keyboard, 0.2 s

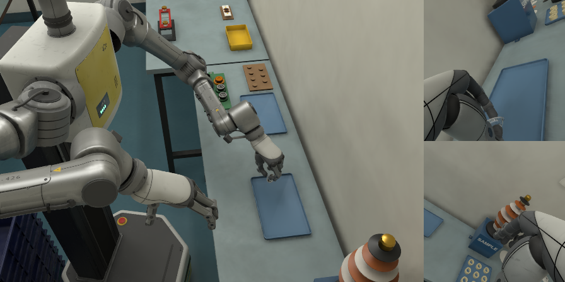R -84 679 465, 5 100 0, 100 -5 2, 104, tips 9 -10 133, 25 112 135, 7 113 135, -11 113 131. L 160 1060 874, 9 99 -12, -71 15 69, 2, tips 17 -37 122, 19 -63 123, 7 -47 74, -11 -44 66. Base. Camera 1920, -2 71 70, 100 3 0

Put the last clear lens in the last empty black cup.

L> d5 s8 k1 e7 l1 x2
